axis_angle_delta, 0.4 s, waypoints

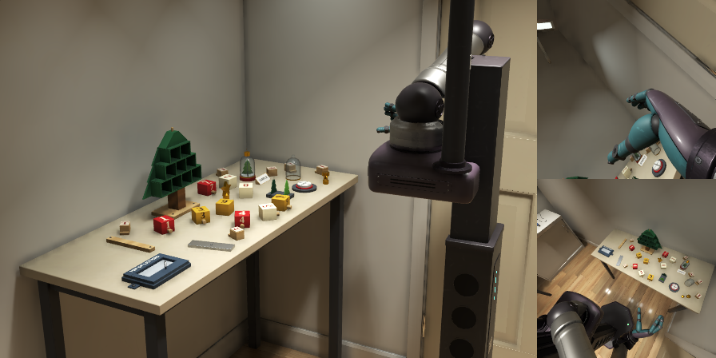R 242 -331 306, 98 14 15, 7 -91 41, 96, tips 15 -12 123, 21 106 124, 4 106 125, -13 107 122, -28 104 102. Base. Camera -396 1881 863, 40 -86 -31, -91 -42 -1

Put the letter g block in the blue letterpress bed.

position: 0.1 0.0 0.0; rotation: -0.83 0.56 -0.04 0.1
base: 11.4 -2.1 0.0
